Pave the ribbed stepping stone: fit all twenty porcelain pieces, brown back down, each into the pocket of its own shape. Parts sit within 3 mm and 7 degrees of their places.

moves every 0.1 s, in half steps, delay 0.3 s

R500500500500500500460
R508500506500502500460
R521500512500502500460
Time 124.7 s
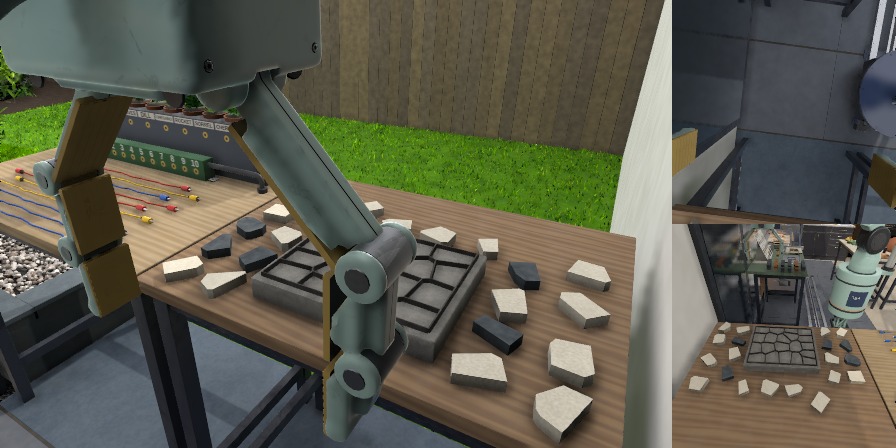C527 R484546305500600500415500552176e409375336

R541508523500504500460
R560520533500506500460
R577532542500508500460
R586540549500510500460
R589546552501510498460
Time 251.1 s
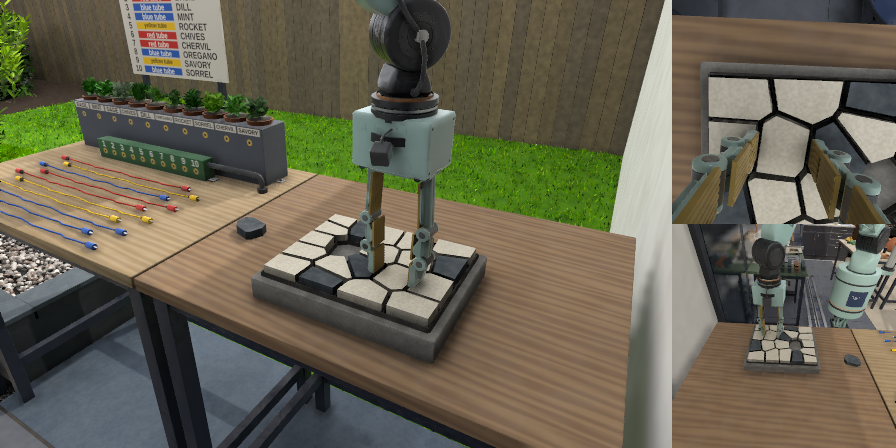C527 R524592410500600501419499559060e455411395

R417494580499500502500
R415502583
R415506583
R415512583
R415514583
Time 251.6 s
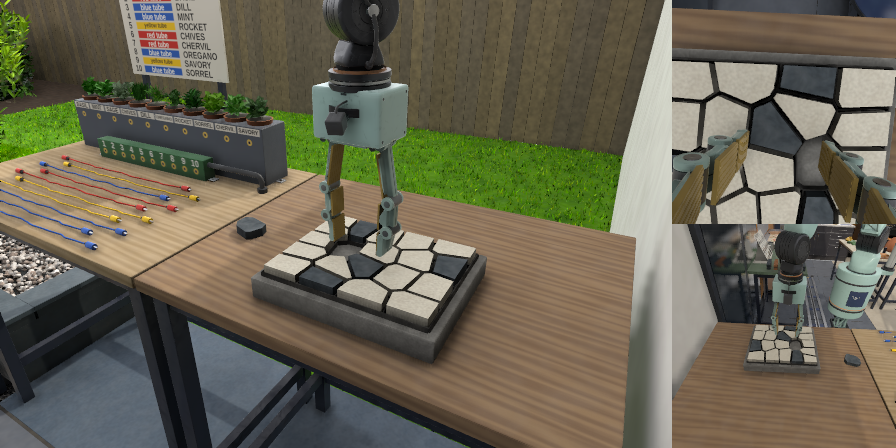C527 R504587430501600500420501559082e443403408

R416516581
R416518581
R417522584
R415524583500498503500
R416526581
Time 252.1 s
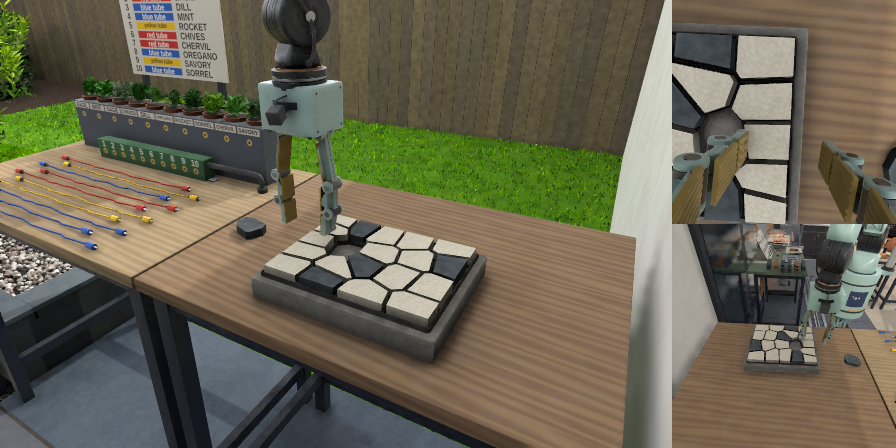C527 R483590450501600499419501559082e433401426

R417528580
R428530570
R439528559
R460524540
R478518524
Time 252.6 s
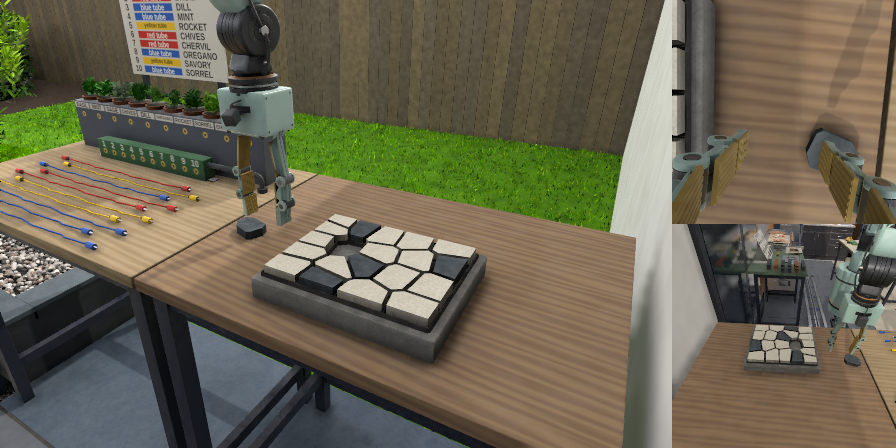C527 R460597472501600498419502559082e423404446

R492512509
R499504502503500503500
R500500500
hold
R502502501
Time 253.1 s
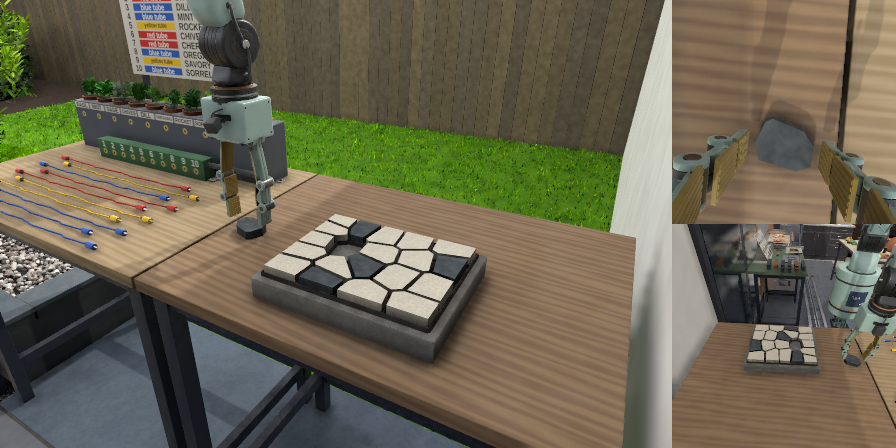C527 R452602480500600499419501559082e421407452

R501510498500498500500
R500518500500496500500
R500518500
R502510501
R500504500
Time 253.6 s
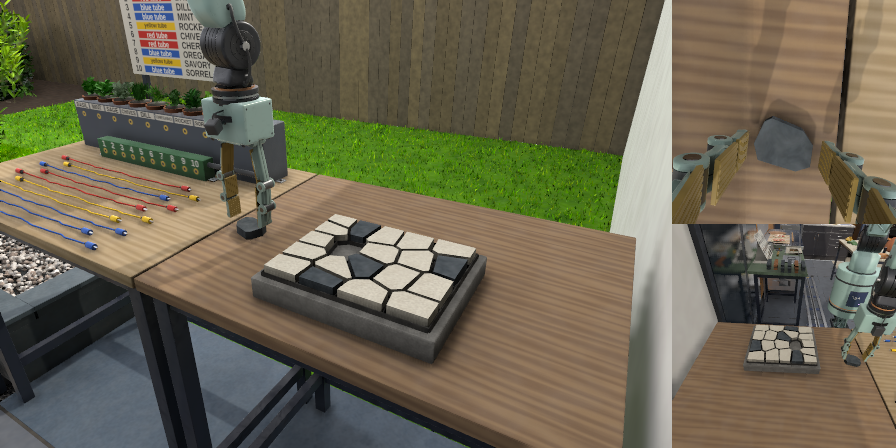C527 R452604480500600500418500558082e423409452

hold
hold
R500500500500500500477
hold
hold
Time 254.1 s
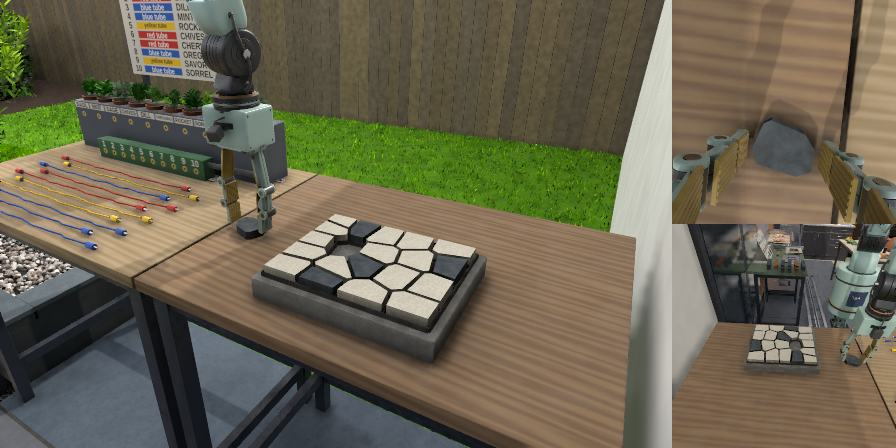C527 R452606480500600500418500557082e423410453

hold
hold
hold
hold
hold
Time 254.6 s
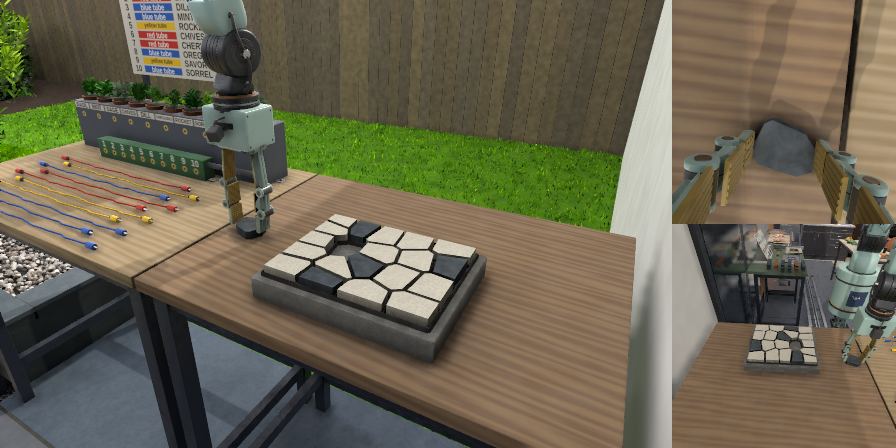C527 R452606480500600500418500557069e423410453

R503486497500496500500
R509472492500490500500
R525456479500474500500
R543450466500456500500
R555454454500442500500
R560462451500436500500
R561472449498434499500
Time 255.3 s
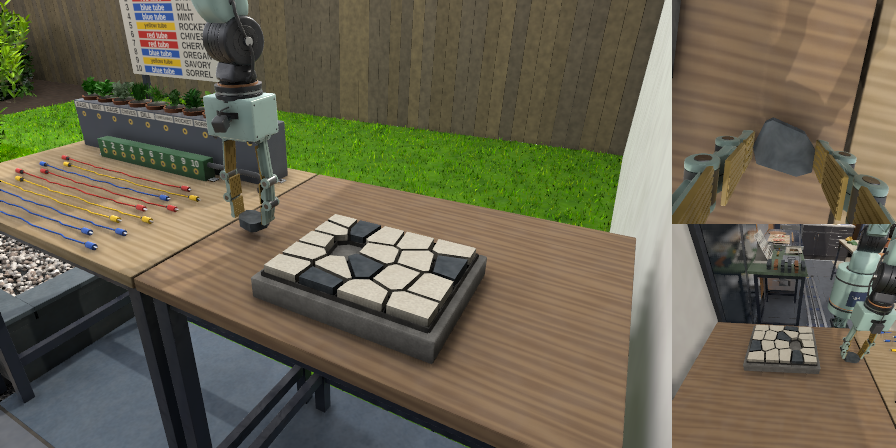C527 R458597476500600500408500539069e423404446

R561478449498434499500
R561480449498434499500
R561484449498434499500
R561486449498434496500
R563488448498434496500
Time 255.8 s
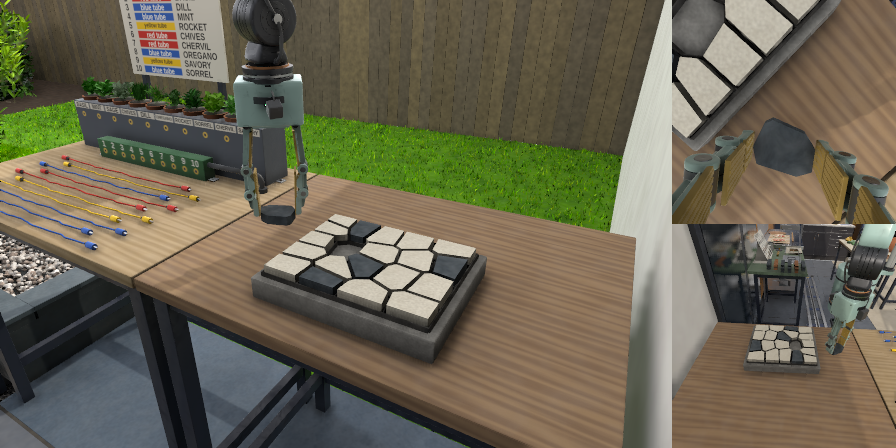C527 R474590462499600501402499478069e429400431

R561490447498434499500
R563494448498434499500
R563496448500432497500
R563498448498432496500
R557504451498438496500
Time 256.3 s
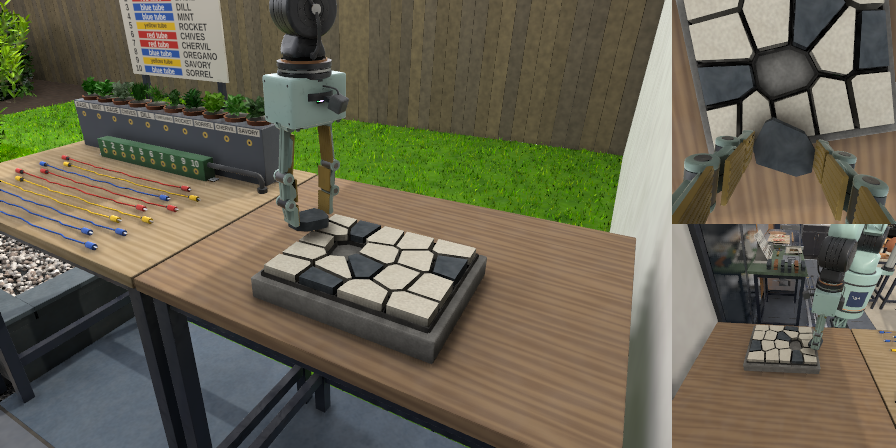C527 R491587447498600500435499424069e437402420

R543510466500454497500
R525512479500472497500
R512506492
R501502498497498497500
hold
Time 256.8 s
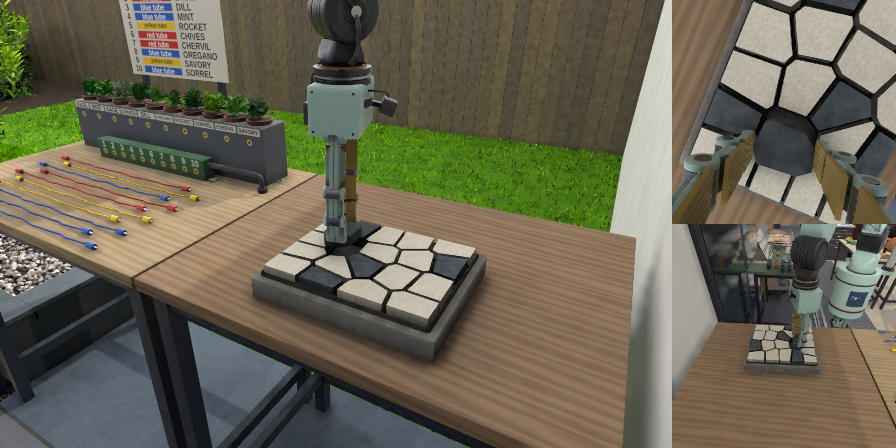C527 R504588436499600501479501402069e444405412

hold
R503512500
R503526500502498501500
R503528500
R500518500501500498510
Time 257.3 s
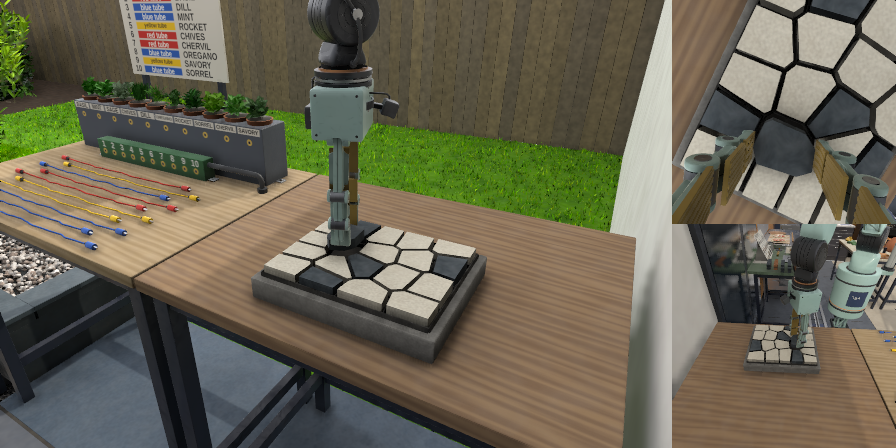C527 R505589436500600499480499402069e445406413

R500506500501500498508
R500500500500500500500
R500498500
hold
hold
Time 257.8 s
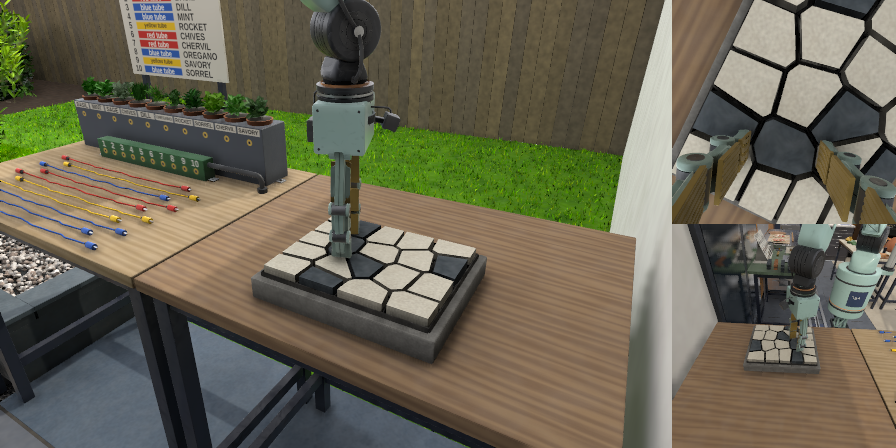C527 R505594436500600500481500402077e447409413

hold
R500482500
R494462498500500500540
R475440490500500500540
R454430481500500500540
R429426471500500500540
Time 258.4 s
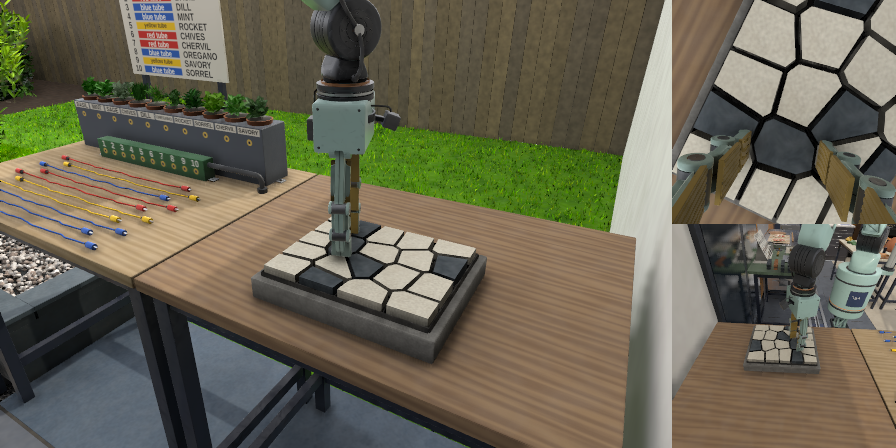C527 R505591436500600500481500402077e445406413

R406430463499500502540
R396438460499500502540
R395442459499500504540
R401444461498500506535
R412448465
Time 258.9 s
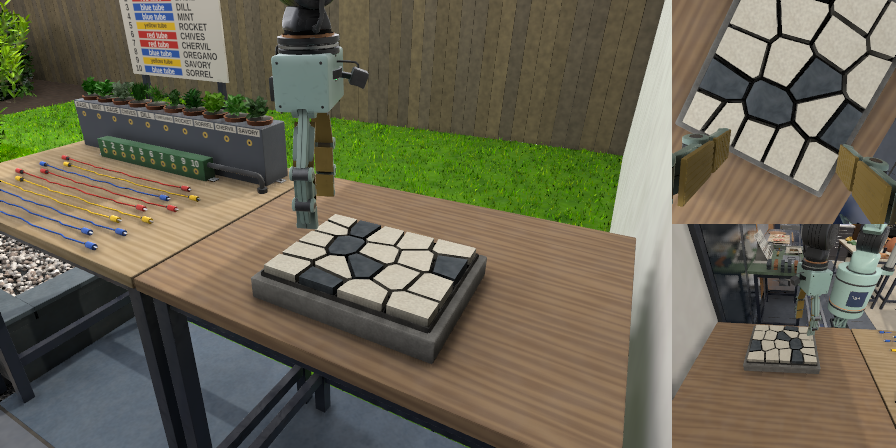C527 R487573429502600500481501402134e424386405

R435454476
R460464483
R483480492
hold
R502502501
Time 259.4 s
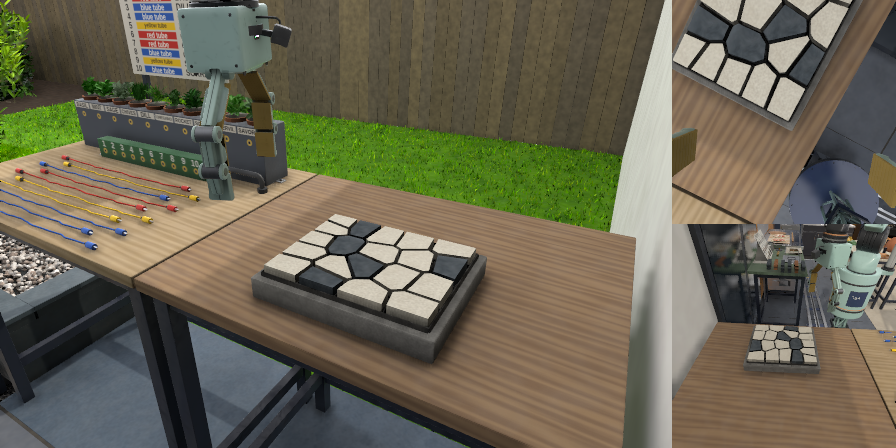C527 R464558420502600501481501402176e405372397

hold
hold
hold
hold
hold
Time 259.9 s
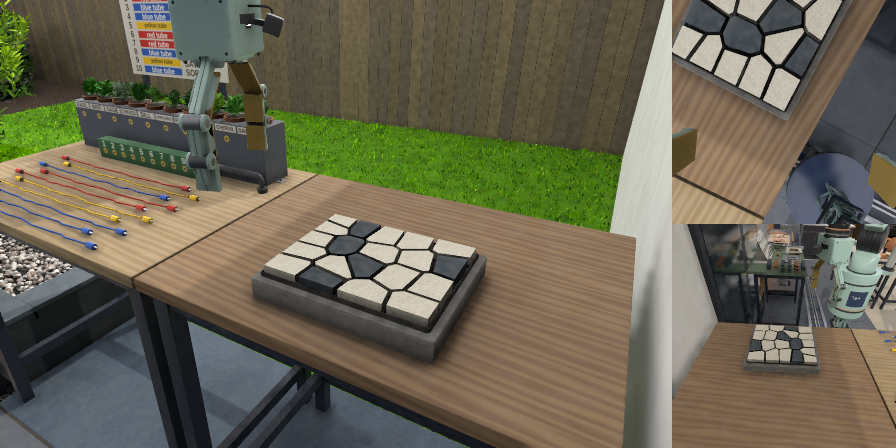C527 R463557420500600500481500402176e405372397

hold
hold
hold
hold
hold
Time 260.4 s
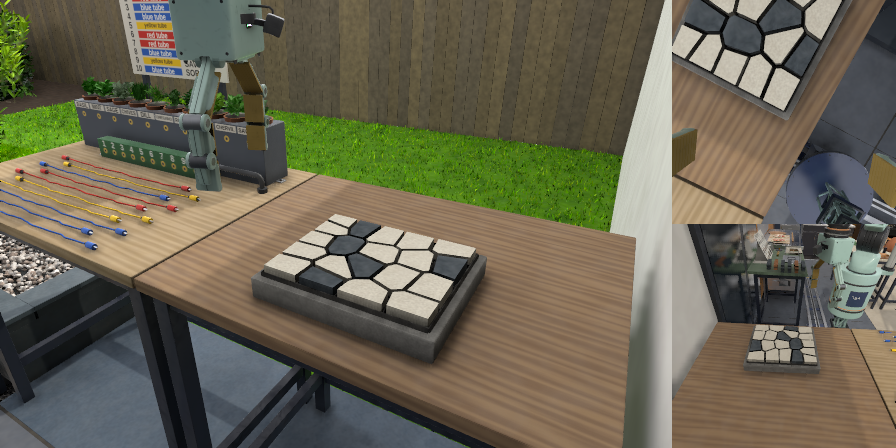C527 R463557420500600500481500402176e405372397

hold
hold
hold
hold
hold
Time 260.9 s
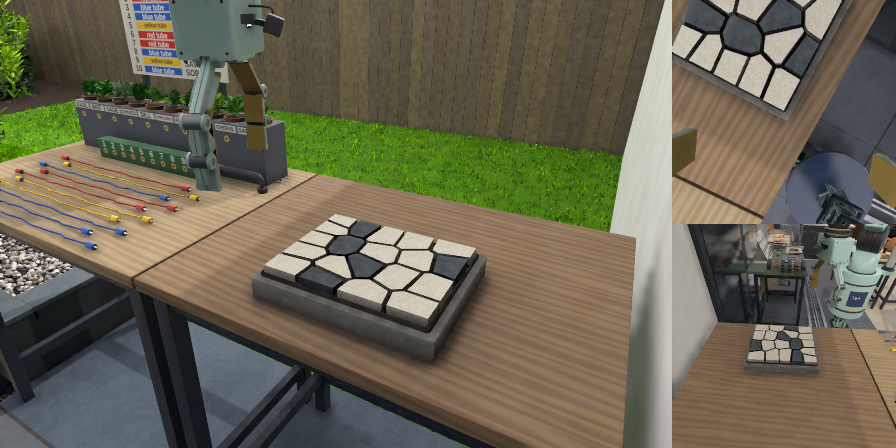C527 R463557420500600500481500402176e405372397

done
